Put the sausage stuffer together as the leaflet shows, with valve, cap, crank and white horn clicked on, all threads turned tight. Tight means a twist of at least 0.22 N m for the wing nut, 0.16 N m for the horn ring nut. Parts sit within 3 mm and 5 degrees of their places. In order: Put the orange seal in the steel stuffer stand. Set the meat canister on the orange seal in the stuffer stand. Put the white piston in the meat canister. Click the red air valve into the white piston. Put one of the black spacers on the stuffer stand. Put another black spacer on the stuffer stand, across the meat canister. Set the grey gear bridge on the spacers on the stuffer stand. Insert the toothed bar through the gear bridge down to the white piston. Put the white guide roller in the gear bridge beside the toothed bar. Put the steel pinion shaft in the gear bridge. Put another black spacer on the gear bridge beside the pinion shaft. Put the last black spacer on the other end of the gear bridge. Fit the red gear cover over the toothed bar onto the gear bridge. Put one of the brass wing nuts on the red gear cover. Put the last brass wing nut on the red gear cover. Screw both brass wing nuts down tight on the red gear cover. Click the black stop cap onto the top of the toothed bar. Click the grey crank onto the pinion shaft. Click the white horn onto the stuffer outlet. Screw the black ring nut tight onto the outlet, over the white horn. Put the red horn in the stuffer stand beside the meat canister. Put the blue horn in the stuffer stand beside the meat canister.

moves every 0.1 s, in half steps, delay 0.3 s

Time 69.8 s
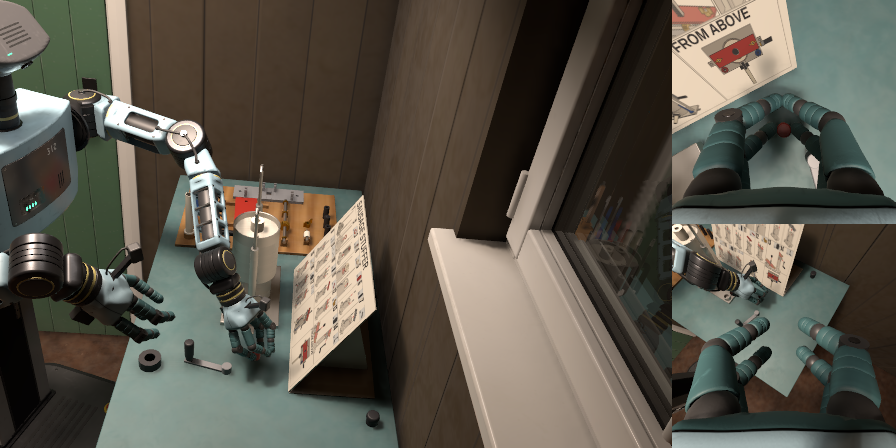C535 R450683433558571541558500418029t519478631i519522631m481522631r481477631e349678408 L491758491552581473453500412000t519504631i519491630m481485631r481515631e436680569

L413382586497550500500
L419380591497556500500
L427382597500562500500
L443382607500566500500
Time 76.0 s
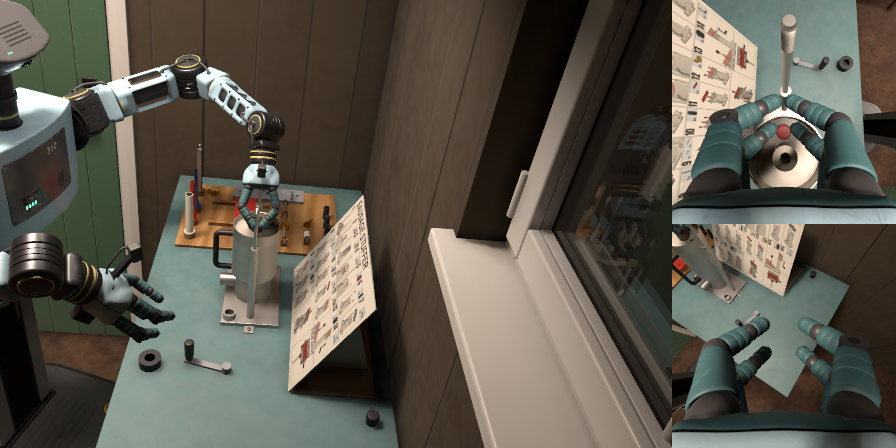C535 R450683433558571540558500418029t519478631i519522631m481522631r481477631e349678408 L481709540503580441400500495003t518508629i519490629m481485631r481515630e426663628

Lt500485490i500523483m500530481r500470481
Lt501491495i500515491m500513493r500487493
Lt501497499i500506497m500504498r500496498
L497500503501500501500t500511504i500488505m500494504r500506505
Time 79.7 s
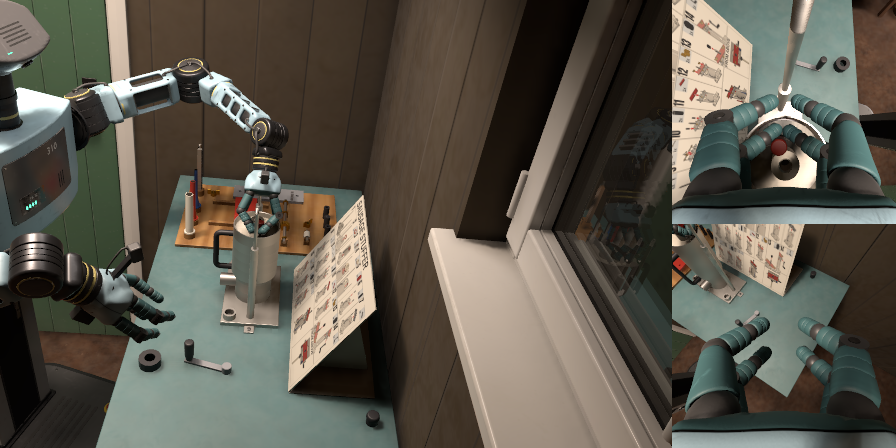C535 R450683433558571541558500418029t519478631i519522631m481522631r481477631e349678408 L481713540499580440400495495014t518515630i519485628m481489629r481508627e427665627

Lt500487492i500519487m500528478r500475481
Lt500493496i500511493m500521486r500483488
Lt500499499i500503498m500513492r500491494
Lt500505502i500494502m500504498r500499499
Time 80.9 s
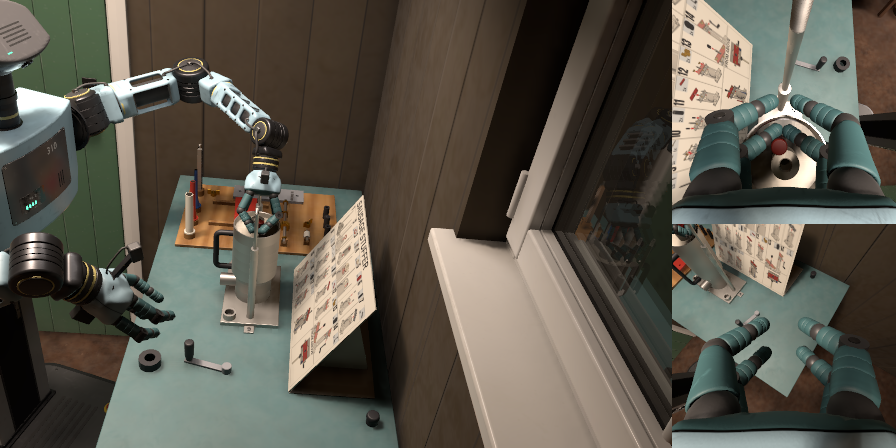C535 R450683433558571540558500418029t519478631i519522631m481522631r481477631e349678408 L481713540499580440400495495002t518510627i519491626m481493628r481504625e427665627

Lt501496498i500507496m500517489r500487491
Lt500502501i500499500m500509495r500495497
Lt500508503i500490504m500500501r500504502
Lt500511505i500486506m500496503r500508505
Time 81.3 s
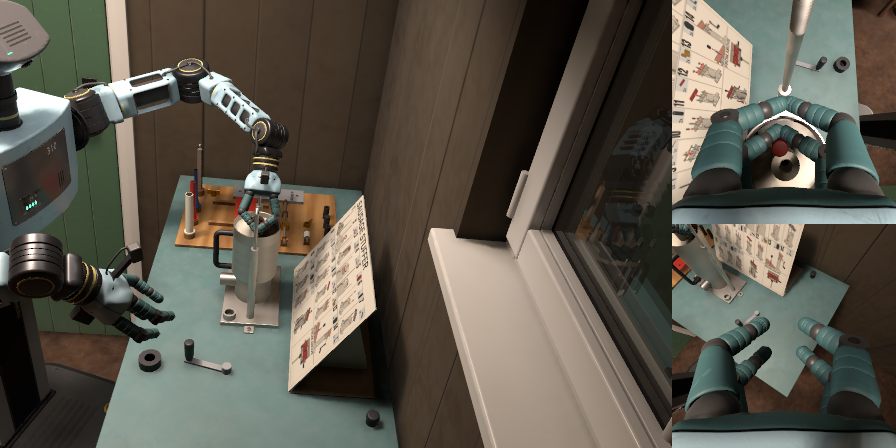C535 R449683433558571541558500418029t519478631i519522631m481522631r481477631e349678407 L481713540499580440400495495000t518506625i519496623m481493627r481502624e427665627

Lt500508504i500489505r500507504
Lt500490496i500512494m500517490r500486492
Lt500475486i500533479m500534474r500468476
Lt500472482i500538471m500539466r500463468
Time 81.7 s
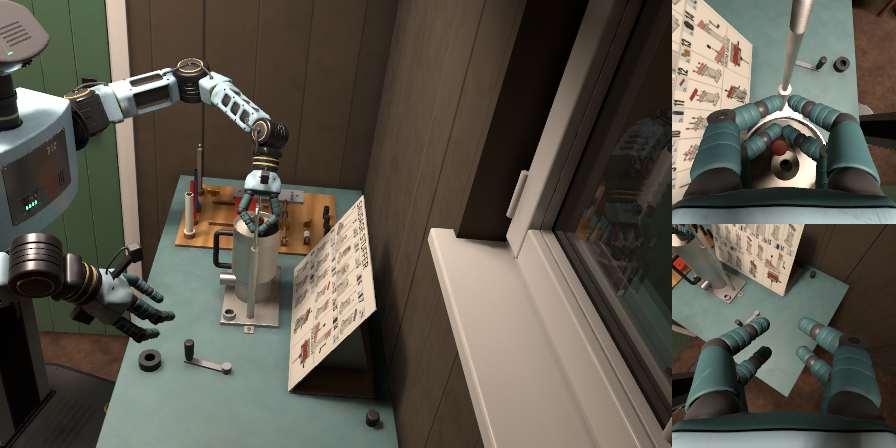C535 R450683433558571541558500418029t519478631i519522631m481522631r481477631e349678408 L481713540499580440400495495008t519513628i519489627m481490629r481505626e427665627

Lt500481487i500527479m500535468r500467471
Lt500487492i500519486m500530476r500474479
Lt500493496i500512493m500523484r500481487
Lt500499499i500504498m500515491r500489493
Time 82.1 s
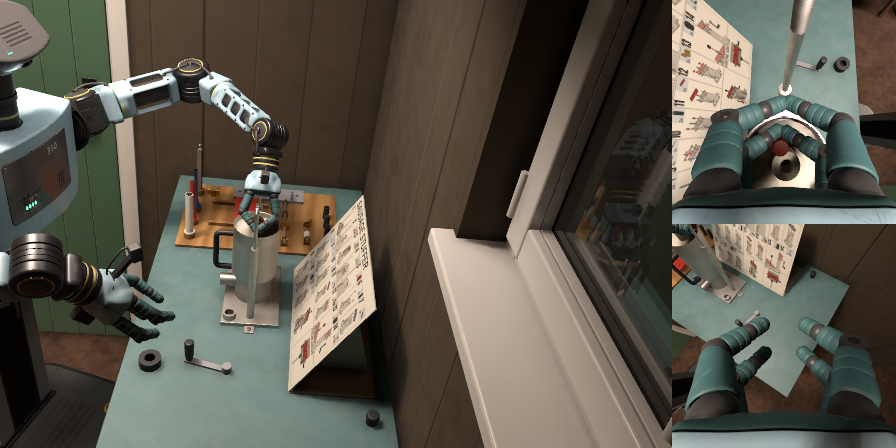C535 R450683433558571541558500418029t519478631i519522631m481522631r481477631e349678408 L481713540499580440400495495000t519506625i519496623m481493628r481502625e427665627

Lt500505502i500495502m500506497r500498498
Lt500510504i500485506m500497502r500507503
Lt500510504m500496502r500507503
Lt500495498i500506497m500513492r500490494
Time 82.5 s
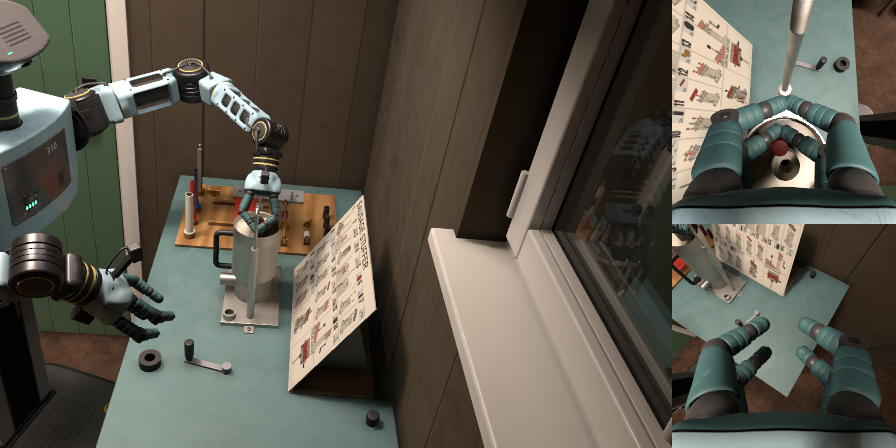C535 R450683433558571541558500418029t519478631i519522631m481522631r481477631e349678407 L481713540499580440400495495000t519507626i519496623m481492628r481502625e427665627

Lt500478488i500529481m500531476r500472478
Lt500472482i500538471m500538466r500464468
Lt500481488i500527479m500534469r500469472
Lt500487492i500519487m500529477r500475480
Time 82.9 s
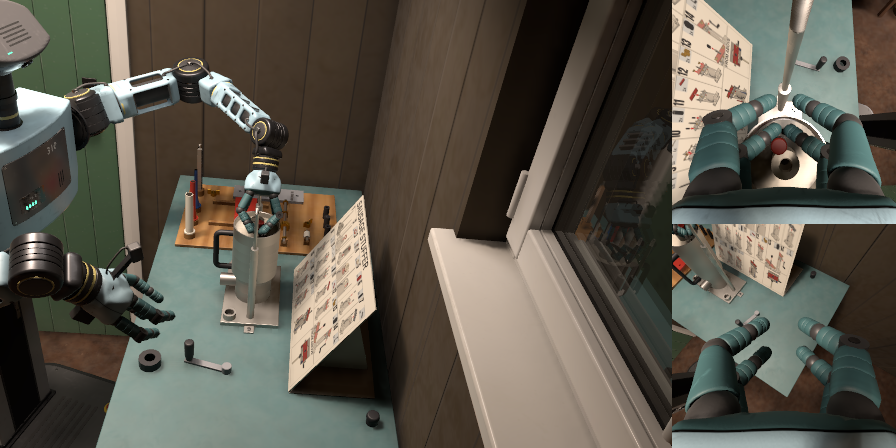C535 R450683433558571540558500418029t519478631i519522631m481522631r481477631e349678408 L481713540499580440400495495013t519515629i519486628m481491629r481506626e427665627

Lt500493497i500511494m500522485r500483488
Lt500499500i500503499m500514492r500490494
Lt500505503i500494503m500505498r500498500
Lt500511505i500485506m500496503r500507504
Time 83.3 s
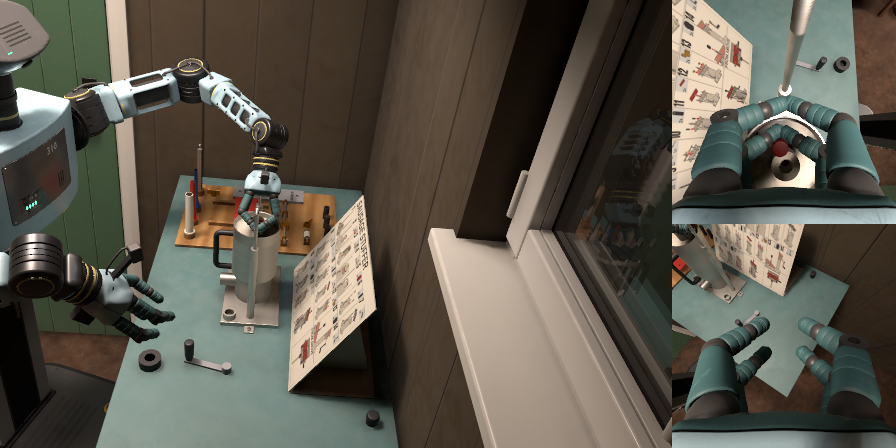C535 R450683433558571541558500418029t519478631i519522631m481522631r481477631e349678407 L481713540499580440400495495000t519506625i519497623m481493627r481502624e427665627

Lr500507504
Lt500495497i500507497m500513492r500490494
Lt500478487i500529481m500531476r500472478
Lt500472482i500538471m500538466r500464468
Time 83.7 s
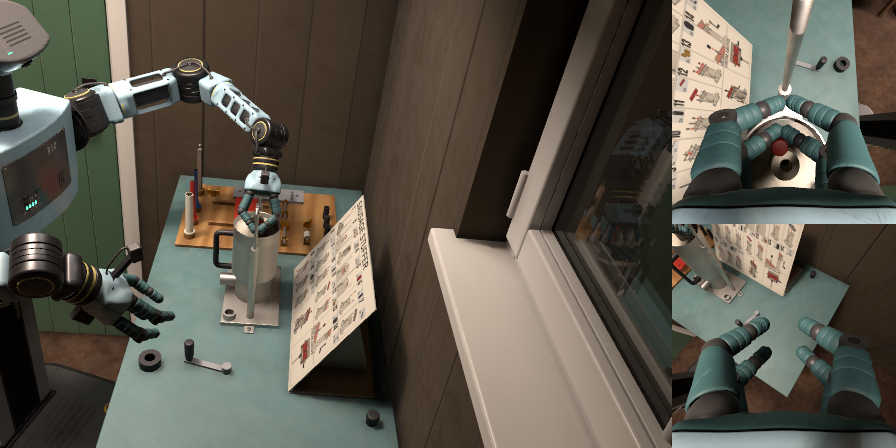C535 R450683433558571541558500418029t519478631i519522631m481522631r481477631e349678407 L481713540499580440400495495004t519511628i519492625m481491628r481504625e427665627

Lt500481488i500527479m500535469r500468472
Lt500487493i500518487m500529477r500475480
Lt500493497i500511494m500522485r500482488
Lt500499500i500502499m500514492r500490494
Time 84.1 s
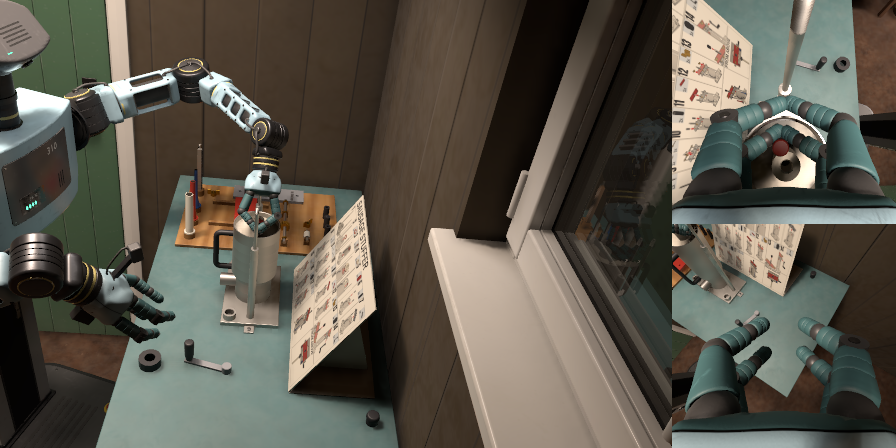C535 R450683433558571541558500418029t519478631i519522631m481522631r481477631e349678408 L481713540499580440400495495000t519506625i519497623m481493627r481502624e427665627

Lt500505502i500494503m500505497r500498499
Lt500511505i500485506m500497503r500507504
Li500486506m500496503r500507504
Lt500495498i500506497m500513493r500490494
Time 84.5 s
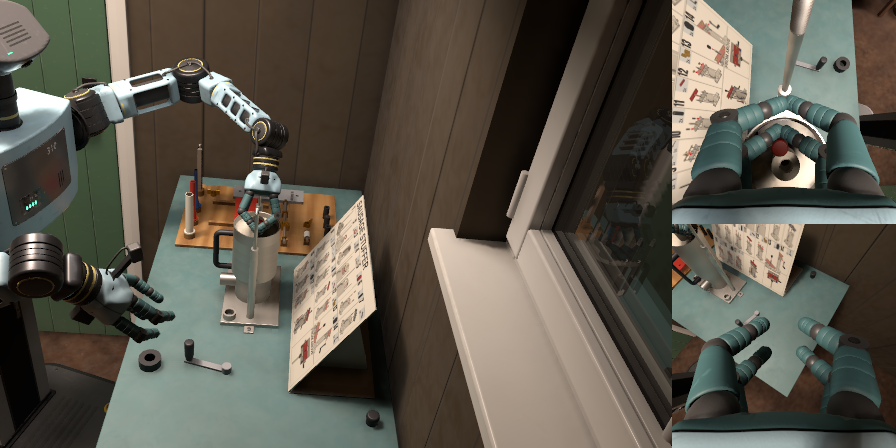C535 R450683433558571541558500418029t519478631i519522631m481522631r481477631e349678407 L481713540499580440400495495000t519507626i519496623m481493627r481502624e427665627

Lt500478487i500529481m500531476r500472478
Lt500476486i500533478m500533473r500469475
Lt500494496i500512493m500518488r500486490
Lt500512504i500489505m500492501r500513503
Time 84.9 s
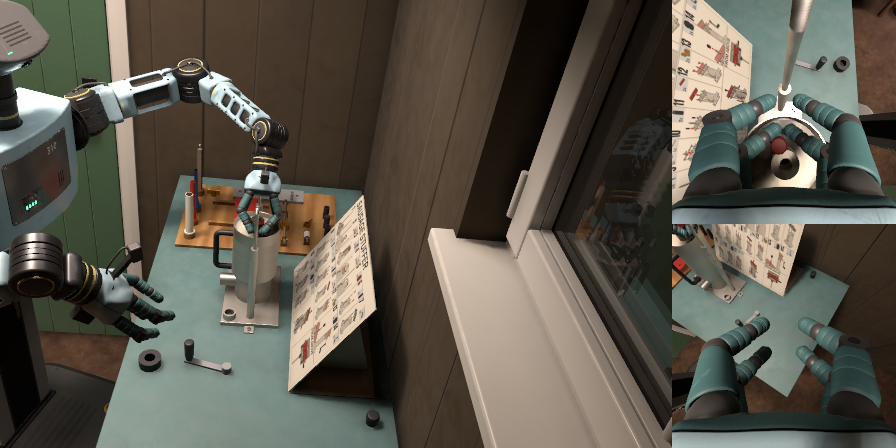C535 R449683433558571540558500418029t519478631i519522631m481522631r481477631e349678408 L481713540499580440400495495014t519515630i519485628m481491629r481506627e427665627

Lt500523506i500475508m500476504r500528506
Lt500521506i500475508m500476505r500528506
Lt500513503r500520504
Lt500503501i500493502m500493501r500507502
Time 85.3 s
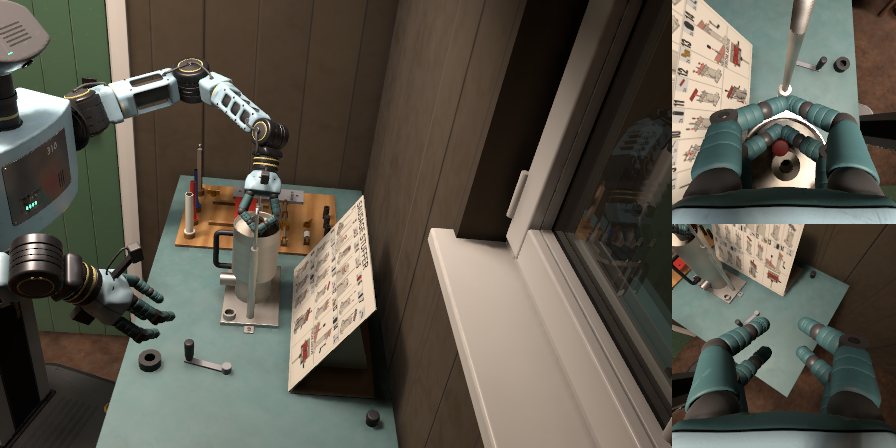C535 R450683433558571541558500418029t519478631i519522631m481522631r481477631e349678407 L481713540499580440400495495000t519508626i519496623m481492627r481504624e427665627

Lr500501501
Lt500498500i500501500m500497500r500498500
Lm500498500r500498500
Lr500498500
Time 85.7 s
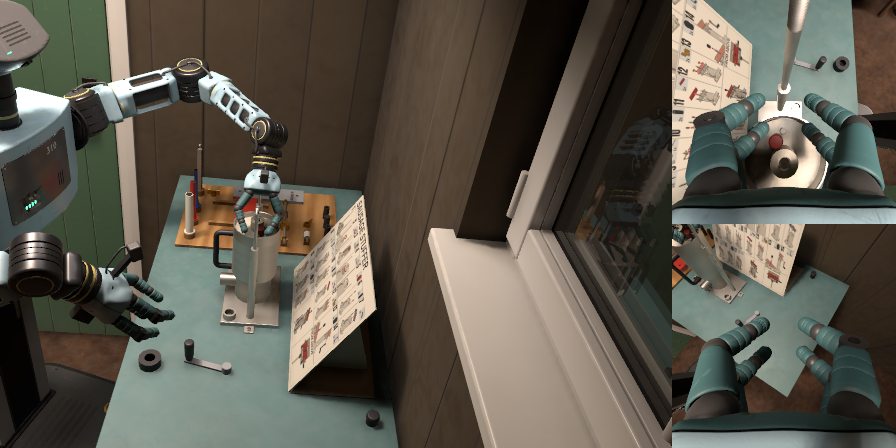C535 R449683433558571540558500418029t519478631i519522631m481522631r481477631e349678408 L481713540499580440400495495040t519528631i519472631m481474631r481530631e427665627

Lt500499500i500501500r500498500
Li500501500m500498501
Lt500499500
Li500501500r500499500
hold
Lt500499500i500501500m500499501r500498501
Li500501500
L497494500r500499500
L497482500
L497468500m500498500
L499456501m500499500
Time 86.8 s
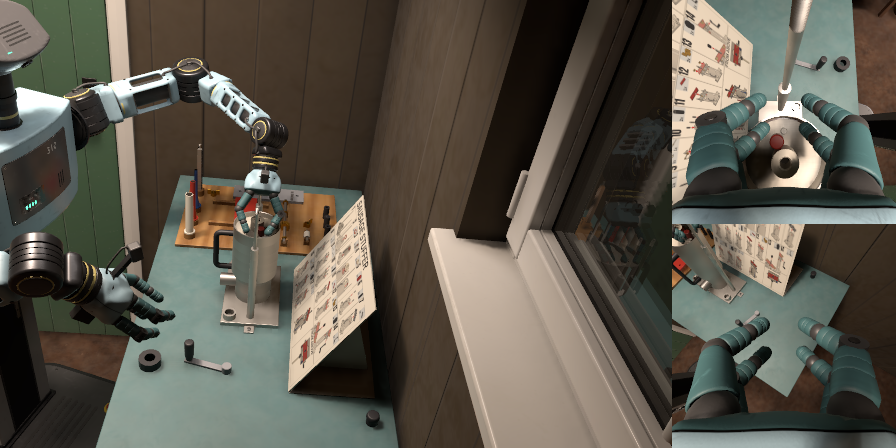C535 R449683433558571540558500418029t519478631i519522631m481522631r481477631e349678408 L481713540499580440400495495035t519525631i519474631m481476631r481525631e427665627

L499454501m500500499
L499454501
L499460501e499482493
L497472500
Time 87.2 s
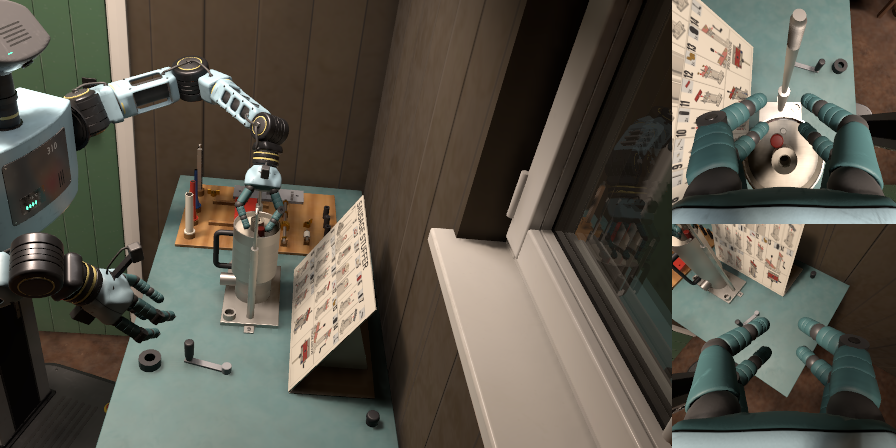C535 R450683433558571541558500418029t519478631i519522631m481522631r481477631e349678408 L481709540499580440400495495034t519525631i519475631m481474632r481525631e427664627

hold
hold
hold
hold
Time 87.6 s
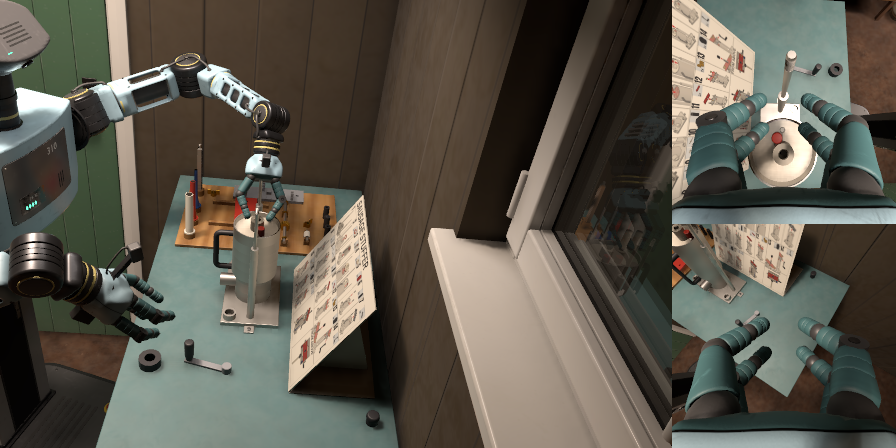C535 R450683433558571540558500418029t519478631i519522631m481522631r481477631e349678408 L481703540499580440400495495034t519525631i519475631m481475631r481525631e426661627

L499504524507484499500t500498500i500501500m500501500r500499500
L499510544516468498500t500494498i500508498m500507498r500493498
L499512555521458496500t500498500i500502500m500502500r500498500
L499510552520460494500t500494498i500508498m500508498r500492498
L500506537514472494500t500502501i500498501m500499501r500502501
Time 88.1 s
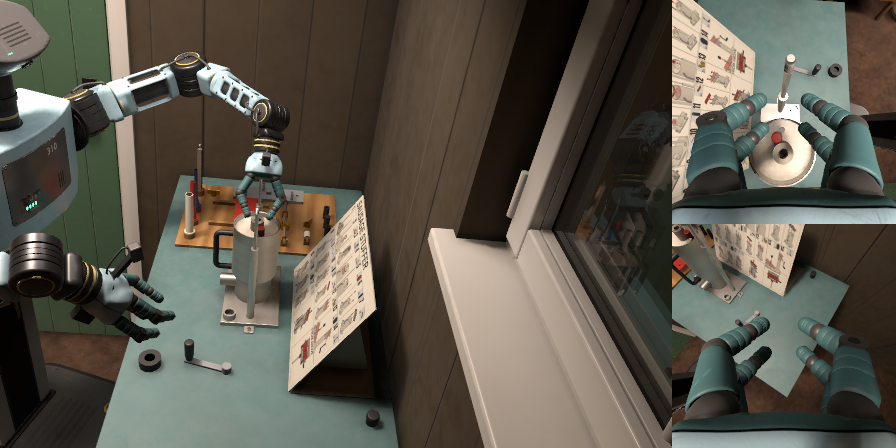C535 R450683433558571541558500418029t519478631i519522631m481522631r481477631e349678408 L481702541500580440400495493034t519525631i519475631m481475631r481525631e426661627

Lr500502501
L499502507
hold
hold
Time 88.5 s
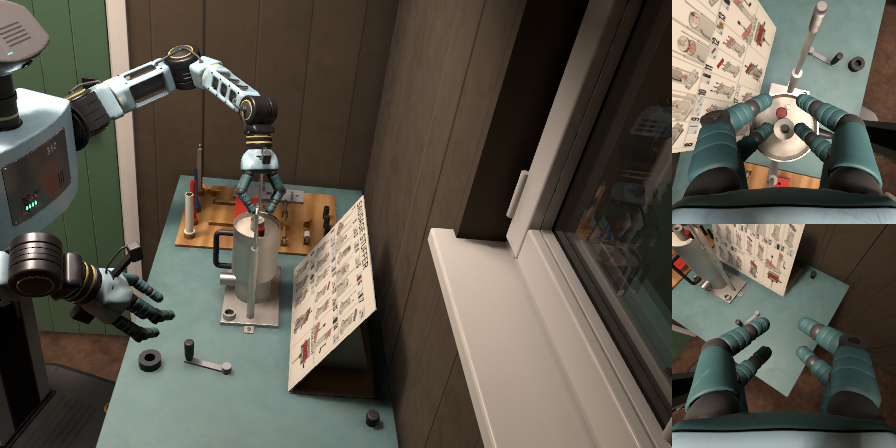C535 R449683433558571541558500418029t519478631i519522631m481522631r481477631e349678408 L482704549514586450404499471023t519520630i519480630m481480630r481519630e421659632

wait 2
L500518492501500501500
L504536482
L507546476
L505544477
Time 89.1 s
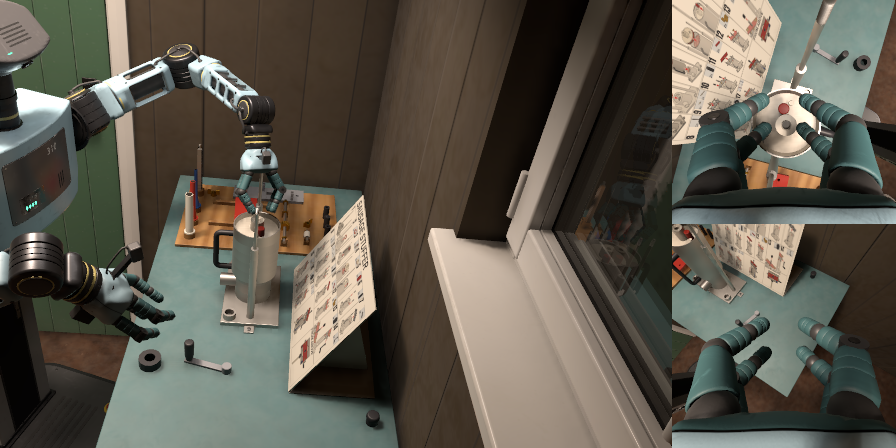C535 R449683433558571540558500418029t519478631i519522631m481522631r481477631e349678408 L482705550516586452405500469030t519523631i519477631m481478631r481523631e421659633

L504538482
L501532484e513498481
L501520490e510496484
Le506498491
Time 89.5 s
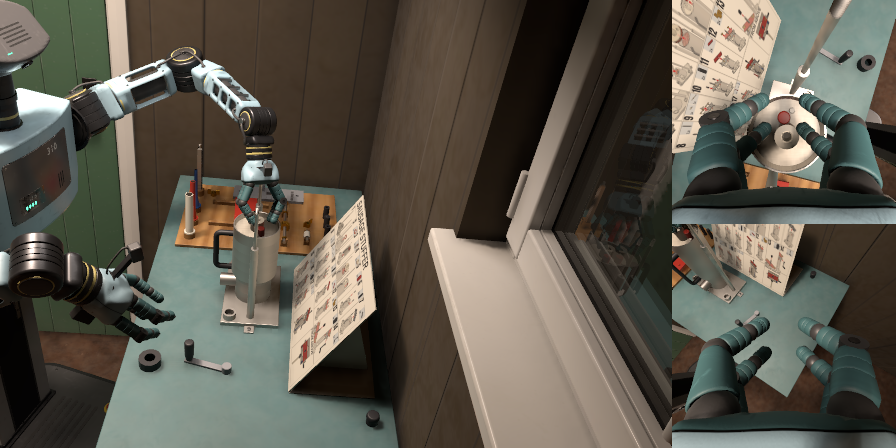C535 R450683433558571540558500418029t519478631i519522631m481522631r481477631e349678408 L483711546515587453405500469030t519523631i519477631m481478631r481523631e424660630

L499502499
hold
hold
Lt500494500i500505500m500504500r500495500
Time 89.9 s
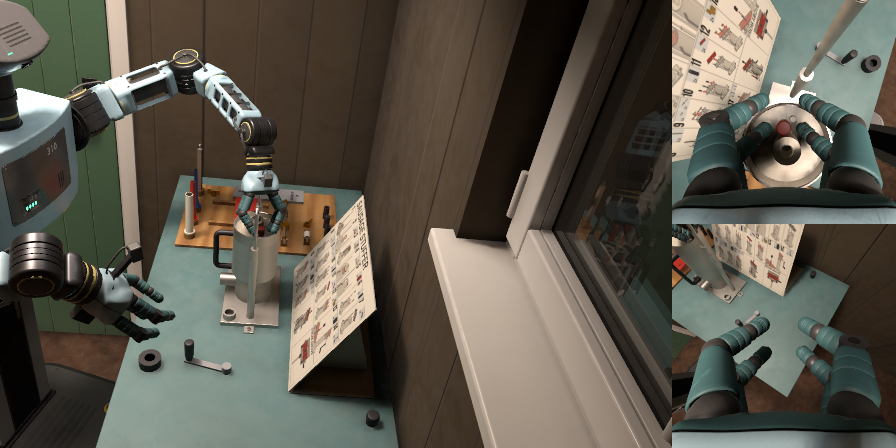C535 R449683433558571540558500418029t519478631i519522631m481522631r481477631e349678408 L484715544515587453405500469030t519523631i519477631m481478631r481523631e425660628

hold
Lt500494500i500505500m500504500r500495500
L500498500t500494500i500505500m500504500r500495500
Lt500494500i500505500m500504500r500495500
Lt500494500i500505500m500504500r500495500
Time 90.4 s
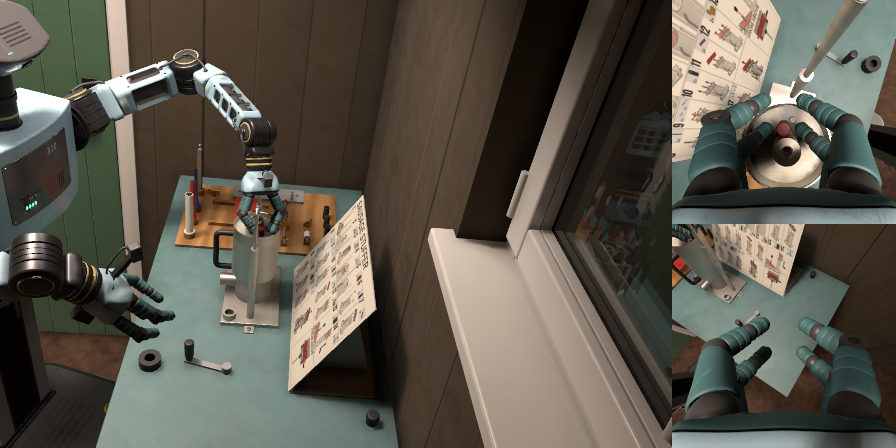C535 R450683433558571540558500418029t519478631i519522631m481522631r481477631e349678408 L484715544515587453405500469023t519519631i519480631m481480631r481520631e425660628

Lt500494500i500505500m500504500r500495500
Lt500494500i500505500m500499500r500500499
Lt500494500i500505500m500499500r500500499
Li500505500
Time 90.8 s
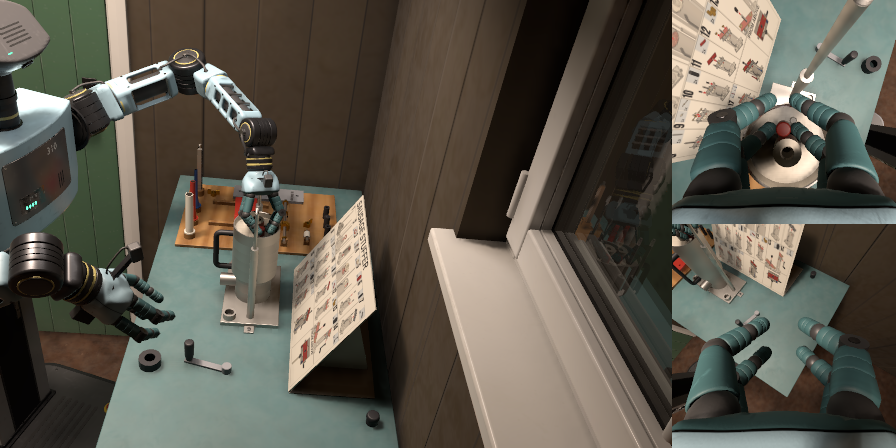C535 R450683433558571540558500418029t519478631i519522631m481522631r481477631e349678408 L484715544515587453405500469011t519512631i519485631m481483631r481515631e425660628

Li500505500
Lm500501499
L496498501t500495497i500506497m500507497r500494498
L496488501i500506496m500508497
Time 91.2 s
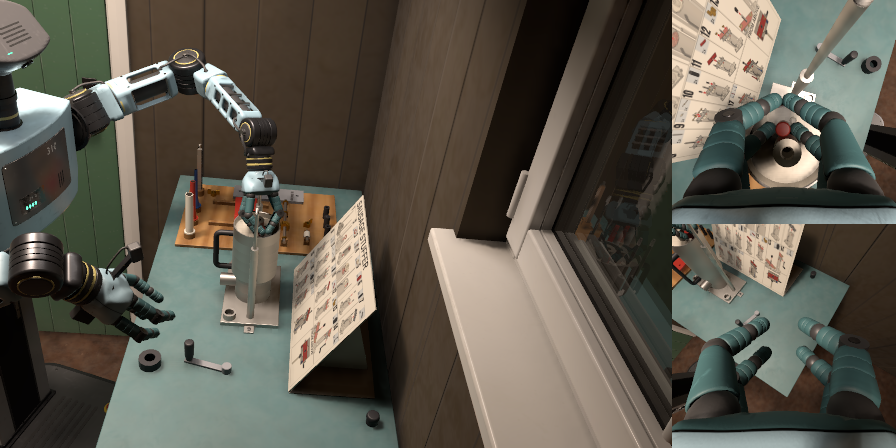C535 R450683433558571540558500418029t519478631i519522631m481522631r481477631e349678408 L484715544515587453405500469000t519505632i519491631m481482631r481515631e425660628

L497478503t500496498i500504497m500505499r500496499
L499462501i500504498r500496499
L499454501
L497462500
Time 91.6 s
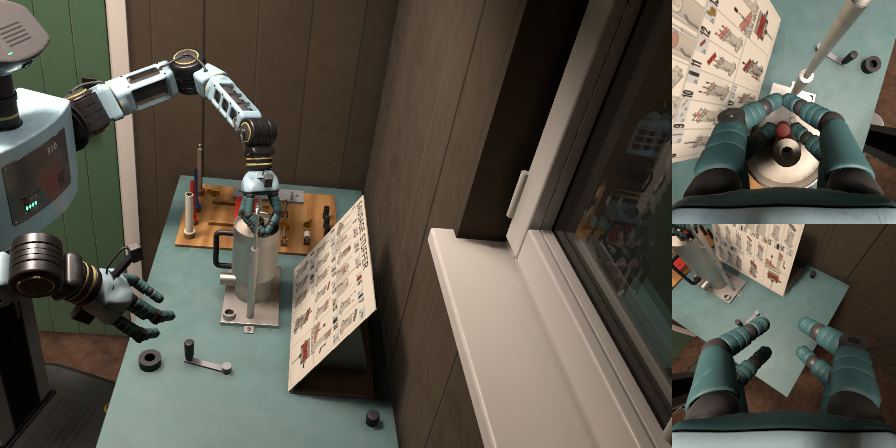C535 R450683433558571540558500418029t519478631i519522631m481522631r481477631e349678408 L484715544515587453405500469000t519504631i519492631m481484630r481514630e425660628

hold
hold
hold
hold
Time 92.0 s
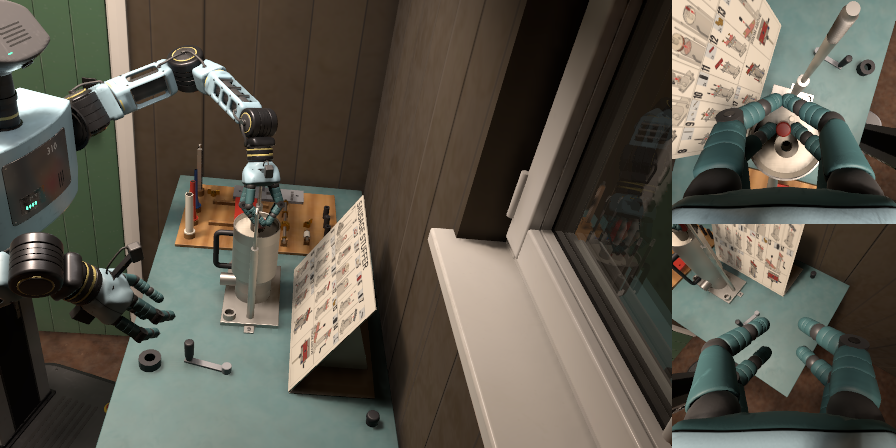C535 R450683433558571540558500418029t519478631i519522631m481522631r481477631e349678408 L484709544515587453405500469000t519504631i519492631m481484631r481515631e424658628

L493504496499516501500
L489508489499530501500t500498499
L484512485499540501500
L486510486499540499500i500504499
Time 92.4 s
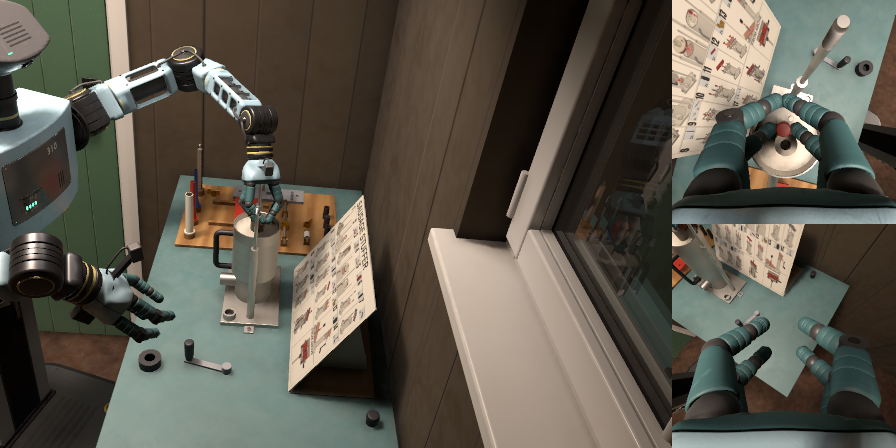C535 R450683433558571540558500418029t519478631i519522631m481522631r481477631e349678408 L484708544515587453405500470000t519504631i519492631m481484631r481515631e424658628

L487508490499528499500i500504499
hold
Li500504498
hold
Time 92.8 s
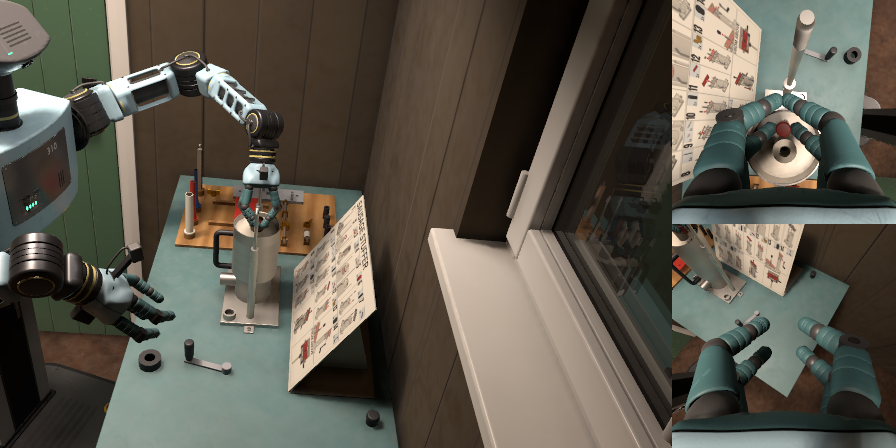C535 R450683433558571540558500418029t519478631i519522631m481522631r481477631e349678408 L481710541504587450400499490000t519504631i519492631m481484631r481515631e427660626

hold
L499508501500502500500
L499516501
L499522501
L499522501
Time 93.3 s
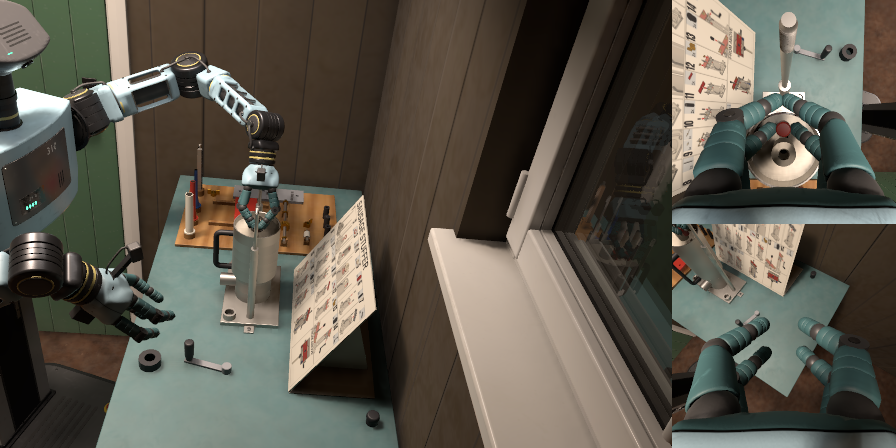C535 R449683433558571540558500418029t519478631i519522631m481522631r481477631e349678408 L481710541503586450400500494000t519505631i519492631m481484631r481515631e427661625

L499516501i500503499
hold
hold
Li500503498
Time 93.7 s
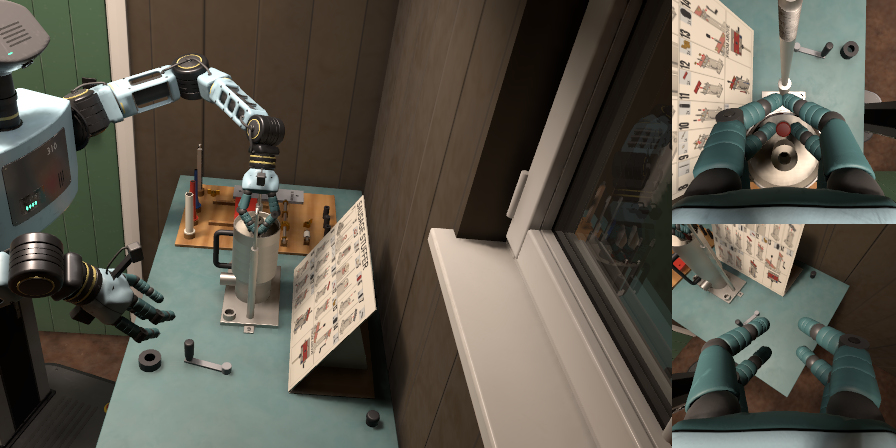C535 R450683433558571540558500418029t519478631i519522631m481522631r481477631e349678408 L481713541502586450400499495000t519504631i519492631m481484631r481515631e428662625

hold
hold
Lt500498499
hold
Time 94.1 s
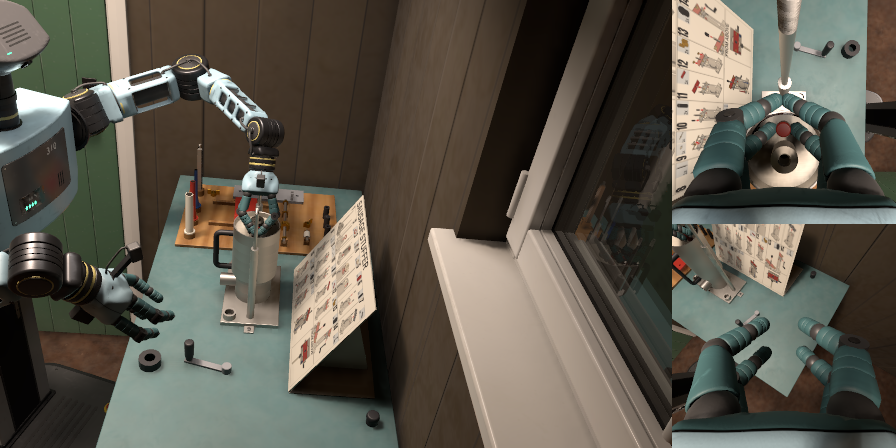C535 R449683433558571540558500418029t519478631i519522631m481522631r481477631e349678408 L481714541502586450400500495000t519504631i519491631m481484631r481515631e428662625

hold
hold
hold
Lm500517494r500482492
Li500504499m500518493
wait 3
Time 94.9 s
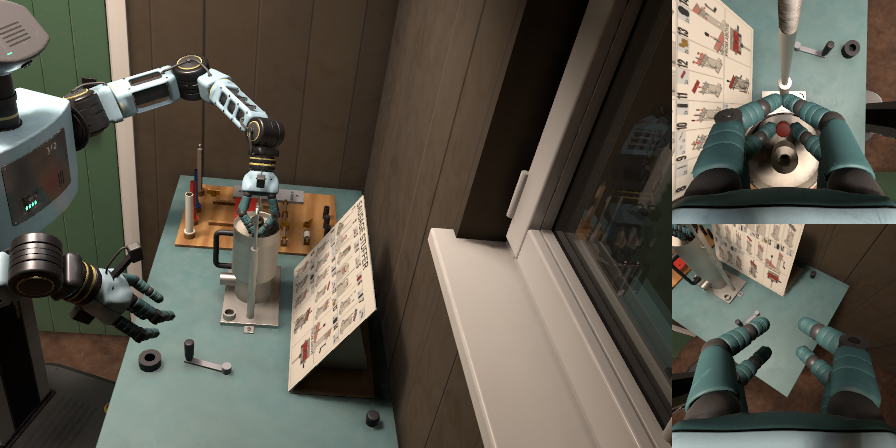C535 R449683433558571541558500418029t519478631i519522631m481522631r481477631e349678408 L481714541502586450400500495000t519504631i519491630m481485631r481514630e428663625

Lt500497499i500505498
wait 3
L497506503500500497500
L497512503499500496500
L497518503500500494500e499498501
L497520503499500496500
L499520501
L499514501
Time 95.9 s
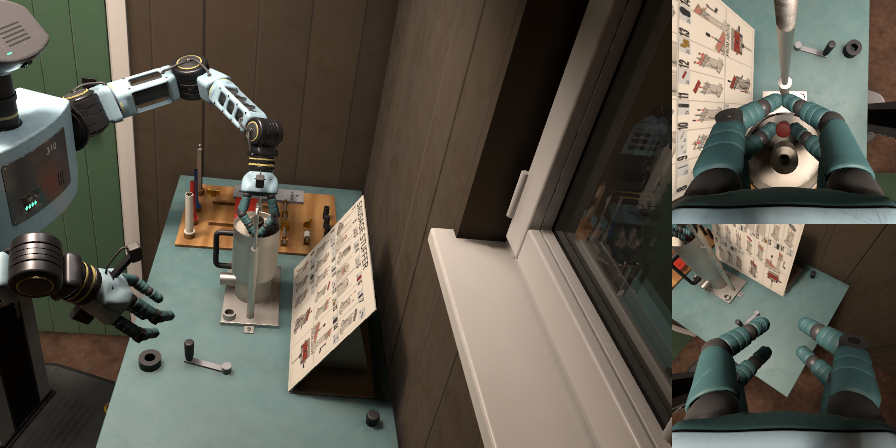C535 R449683433558571541558500418029t519478631i519522631m481522631r481477631e349678408 L481714541504586449400501495000t519504631i519491631m481485631r481513630e427663625

L499504501500500500500
L500496503
L500494503
hold
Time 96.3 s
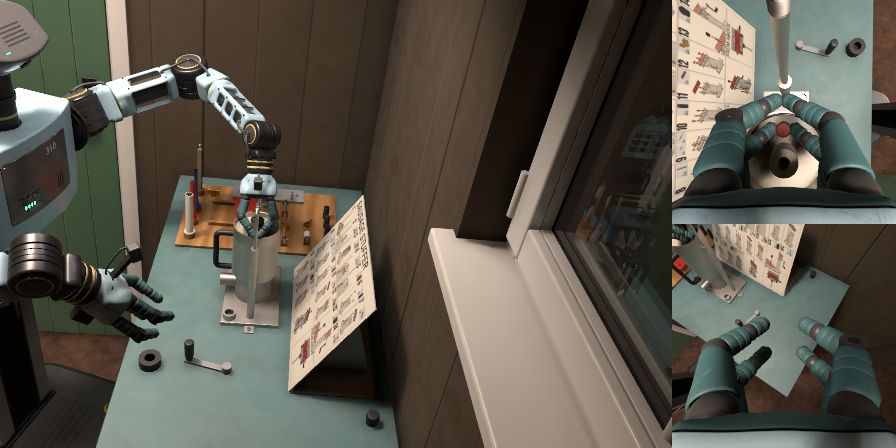C535 R449683433558571541558500418029t519478631i519522631m481522631r481477631e349678408 L481716541505586449400503495000t519504631i519491631m481485631r481513630e427662626

hold
hold
hold
hold
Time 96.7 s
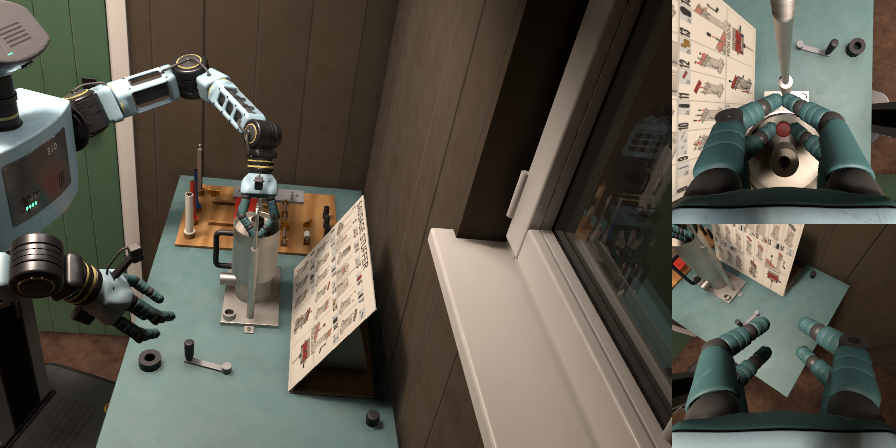C535 R450683433558571541558500418029t519478631i519522631m481522631r481477631e349678408 L481715541505586450400503495000t519504631i519491631m481485631r481514630e427662626

L497500500
hold
hold
L497498500
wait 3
Lt500498499i500504499m500513495r500487495
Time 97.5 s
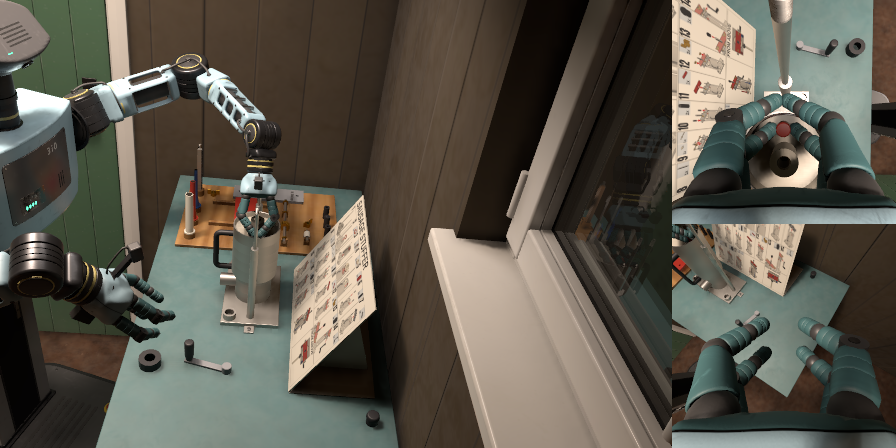C535 R450683433558571540558500418029t519478631i519522631m481522631r481477631e349678408 L481715540505586449400503495000t519504631i519491631m481485631r481514630e427662626

Lt500499500i500501500m500504499r500496499
Lt500501500i500499500m500499500r500501500
Lt500503500i500497500m500497500r500503500
Lt500505500i500495500m500495500r500505500
Lt500517500i500488500m500486500r500515500
Lt500516500i500489500m500490500r500511500
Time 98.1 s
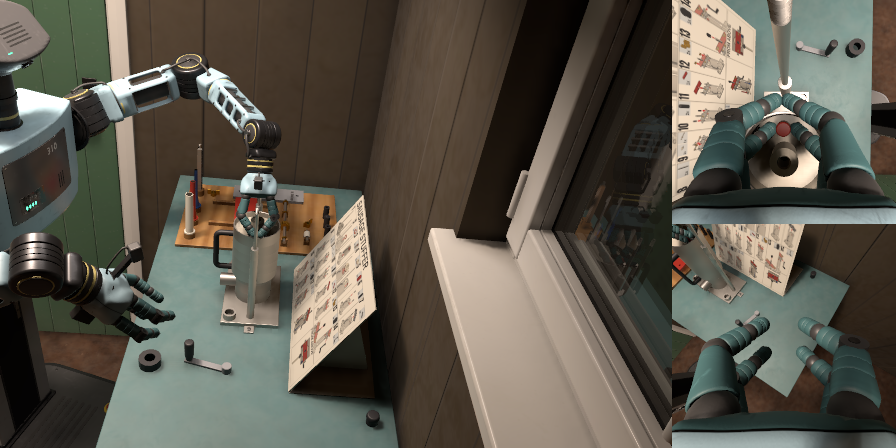C535 R450683433558571540558500418029t519478631i519522631m481522631r481477631e349678408 L481715540505586449400503495000t519505631i519490631m481484631r481515631e427662626

Li500491500m500496500r500505500
Lm500503500r500498500
hold
L499496501m500502500
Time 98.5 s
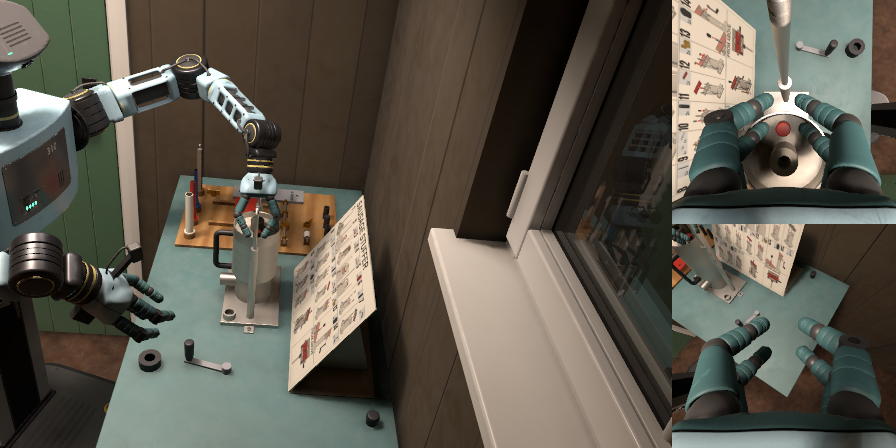C535 R449683433558571540558500418029t519478631i519522631m481522631r481477631e349678408 L481715540505586449400503495024t519520631i519480631m481474631r481526631e427662626

L499474501
L503450506500498500500
L516436521503492503500
L536438538507482507500
